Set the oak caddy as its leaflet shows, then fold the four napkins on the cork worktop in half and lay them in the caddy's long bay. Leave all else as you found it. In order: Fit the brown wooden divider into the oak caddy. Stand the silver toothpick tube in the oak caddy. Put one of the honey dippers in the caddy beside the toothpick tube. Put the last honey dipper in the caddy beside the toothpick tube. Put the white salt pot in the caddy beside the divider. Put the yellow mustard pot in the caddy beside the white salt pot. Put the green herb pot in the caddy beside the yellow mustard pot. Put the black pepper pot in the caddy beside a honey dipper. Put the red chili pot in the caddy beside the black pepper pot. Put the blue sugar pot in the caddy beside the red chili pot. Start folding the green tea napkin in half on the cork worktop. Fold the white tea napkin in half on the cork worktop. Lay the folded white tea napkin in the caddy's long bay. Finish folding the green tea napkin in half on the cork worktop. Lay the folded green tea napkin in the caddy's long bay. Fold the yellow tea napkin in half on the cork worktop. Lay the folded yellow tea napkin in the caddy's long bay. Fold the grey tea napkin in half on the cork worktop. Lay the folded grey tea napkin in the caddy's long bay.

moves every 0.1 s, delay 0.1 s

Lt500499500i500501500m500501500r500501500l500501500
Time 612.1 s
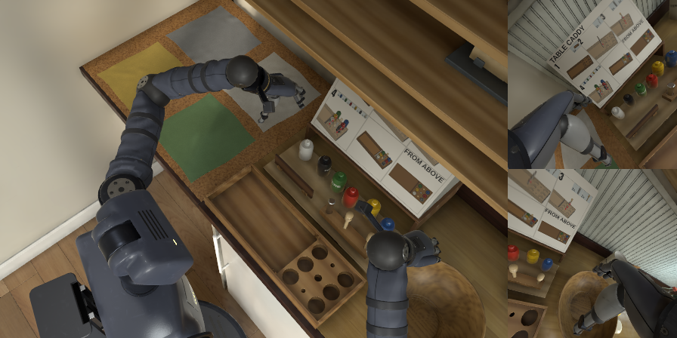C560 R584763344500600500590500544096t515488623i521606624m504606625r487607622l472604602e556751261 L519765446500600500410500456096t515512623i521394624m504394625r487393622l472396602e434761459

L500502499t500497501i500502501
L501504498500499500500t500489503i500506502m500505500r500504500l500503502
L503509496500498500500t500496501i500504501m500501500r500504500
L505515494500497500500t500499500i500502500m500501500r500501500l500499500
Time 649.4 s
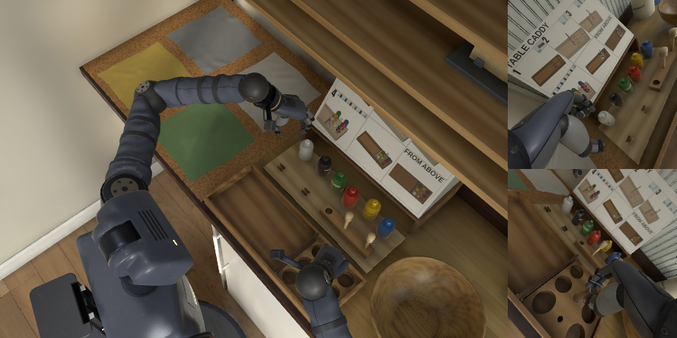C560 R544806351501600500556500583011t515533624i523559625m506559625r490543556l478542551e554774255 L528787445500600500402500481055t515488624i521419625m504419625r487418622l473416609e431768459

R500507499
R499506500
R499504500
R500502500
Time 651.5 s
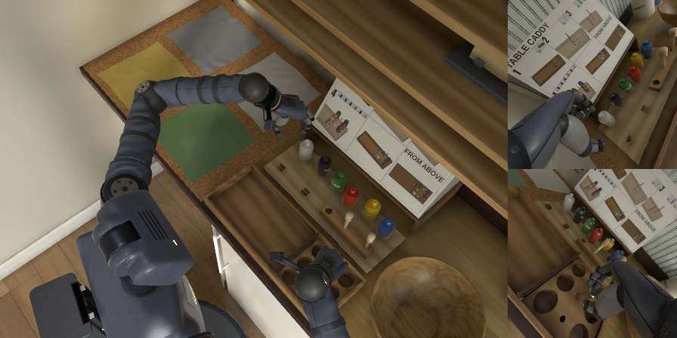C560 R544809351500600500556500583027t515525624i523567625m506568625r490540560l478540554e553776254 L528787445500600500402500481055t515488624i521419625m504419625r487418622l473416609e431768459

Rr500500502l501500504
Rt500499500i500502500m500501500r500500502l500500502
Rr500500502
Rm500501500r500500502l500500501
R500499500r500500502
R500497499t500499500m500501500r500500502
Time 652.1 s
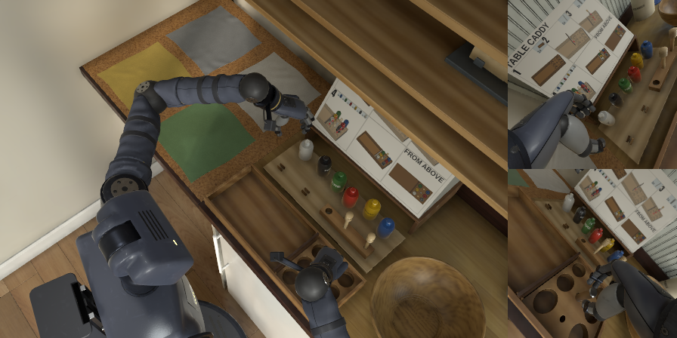C560 R544809351500600500556500583030t515525624i523569625m506569625r490540564l478540559e553776254 L528787445500600500402500481055t515488624i521419625m504419625r487418622l473416609e431768459

R500493499
R500488500t500498500i500502500m500502500
R500484500
R500482500t500498500m500502500
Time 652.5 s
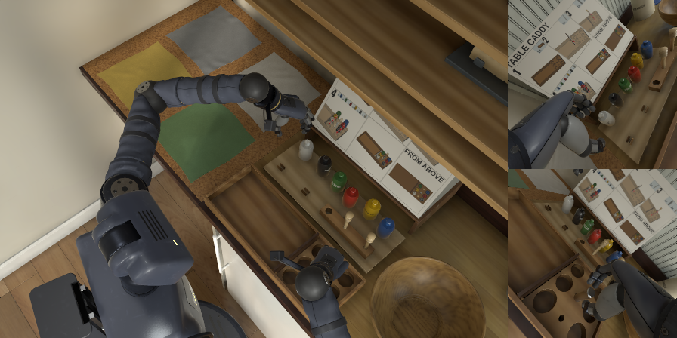C560 R544805351500600500556500583032t515523624i523570625m506571625r490540566l479540559e554774255 L528787445500600500402500481055t515488624i521419625m504419625r487418622l473416609e431768459

R500482500
R500486500i500501500
R500490500t500499500
R500494500
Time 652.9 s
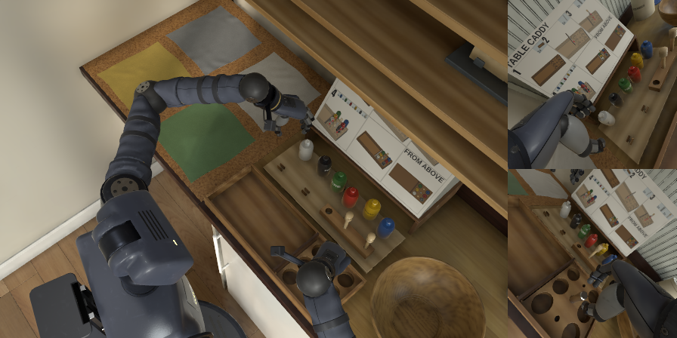C560 R544799351500600500556500583035t515522624i523572625m506572625r490540566l479540559e554770256 L528787445500600500402500481055t515488624i521419625m504419625r487418622l473416609e431768459

hold
hold
hold
R502500504
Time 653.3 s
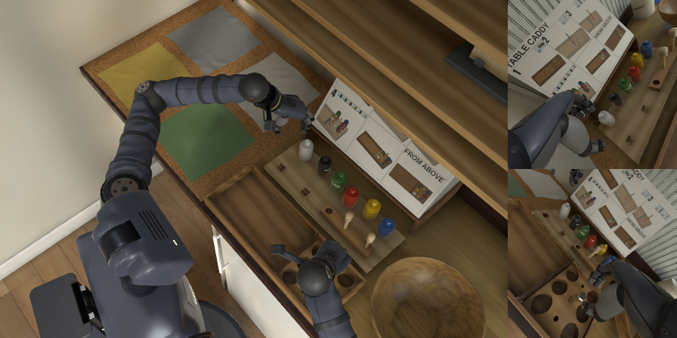C560 R544798351500600500556500583036t515522624i523572625m506572625r490540566l479540559e555770256 L528787445500600500402500481055t515488624i521419625m504419625r487418622l473416609e431768459

R504499508m500501500
R508497515
R513496522t500499500i500501500m500501500
R516495528
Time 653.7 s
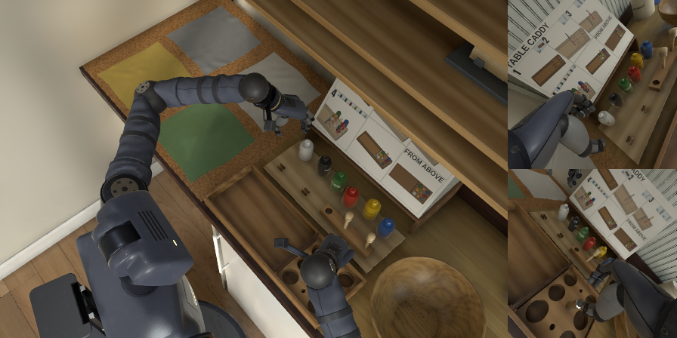C560 R547797357500600500556500583036t515521624i523572625m506573626r490540566l479540559e556770262 L528786445500600500402500481055t515488624i521419625m504419625r487418622l473416609e431768459

R518495531t500499500i500501500m500501500
R519495532t500499500
R519495532t500499500i500501500
R518495531
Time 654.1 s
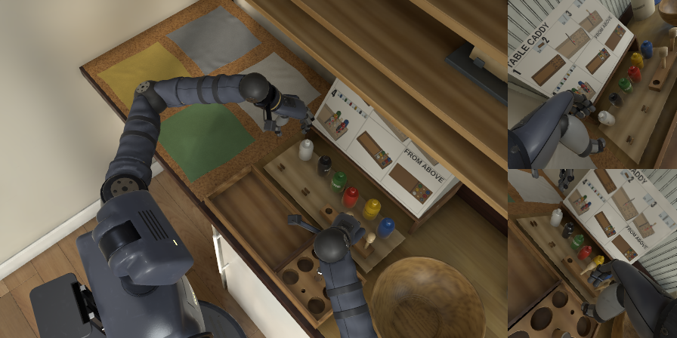C560 R555795371500600499556501583038t515520624i523573625m506574626r490540566l479540559e557768274 L528787445500600500402500481055t515488624i521419625m504419625r487418622l473416609e431768459

R517496530
R516499527
R514502524
R512504519501500500500
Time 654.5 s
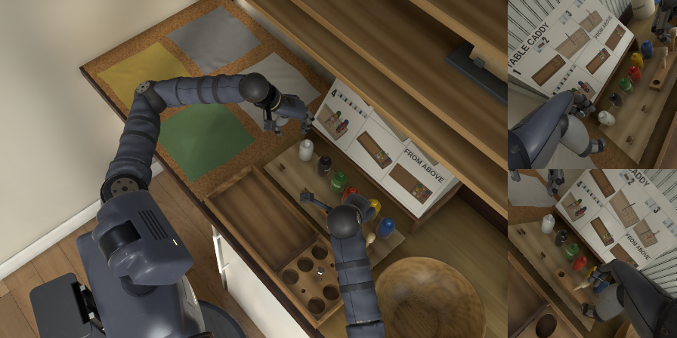C560 R561794382500600499556501583039t515520624i523574625m506574626r490540566l479540559e557767283 L528787445500600500402500481055t515488624i521419625m504419625r487418622l473416609e431768459

R509505514
R506504509
R503503505
hold
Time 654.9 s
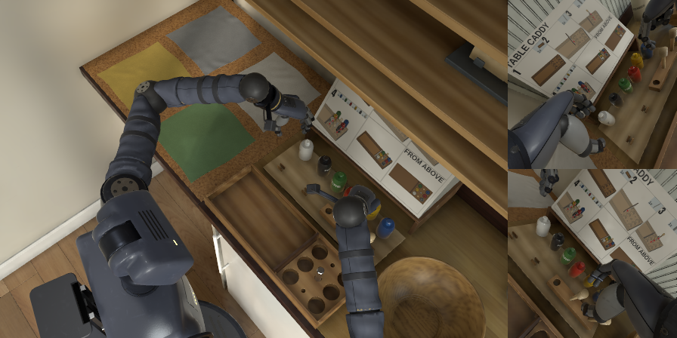C560 R565796388500600500556500583039t515520624i523574625m506574626r490540566l479540559e556767289 L528787445500600500402500481055t515488624i521419625m504419625r487418622l473416609e431768459

hold
hold
R500501500
R500503500t500501500m500499500
R500506500i500499500
